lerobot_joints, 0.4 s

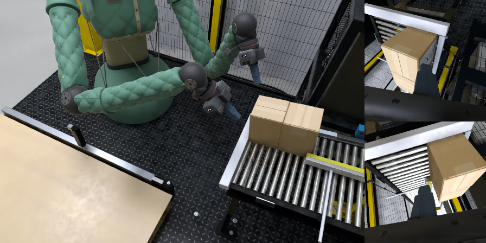R joints 60 9 -52 90 49 -68 16, 888 215 690, 45 61 -65, -74 66 11, 0. L joints 30 13 5 123 9 -114 37, 765 365 698, 63 8 -77, -49 81 -31, 0. Torso joints 318. Camera 1376 -162 1377, -59 22 -77, 34 94 1
{"right_j1.pos": 59.7, "right_j2.pos": 9.0, "right_j3.pos": -52.4, "right_j4.pos": 90.0, "right_j5.pos": 48.6, "right_j6.pos": -68.2, "right_j7.pos": 16.1, "right_grip.pos": 0, "left_j1.pos": 30.3, "left_j2.pos": 12.7, "left_j3.pos": 4.6, "left_j4.pos": 122.8, "left_j5.pos": 9.1, "left_j6.pos": -113.6, "left_j7.pos": 36.8, "left_grip.pos": 0, "t1.pos": 318.2}

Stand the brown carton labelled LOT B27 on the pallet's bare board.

{"right_j1.pos": 60.1, "right_j2.pos": 8.6, "right_j3.pos": -52.8, "right_j4.pos": 89.3, "right_j5.pos": 48.8, "right_j6.pos": -68.1, "right_j7.pos": 14.9, "right_grip.pos": 0, "left_j1.pos": 30.2, "left_j2.pos": 21.6, "left_j3.pos": -1.1, "left_j4.pos": 122.4, "left_j5.pos": 18.0, "left_j6.pos": -114.1, "left_j7.pos": 47.1, "left_grip.pos": 0, "t1.pos": 316.9}
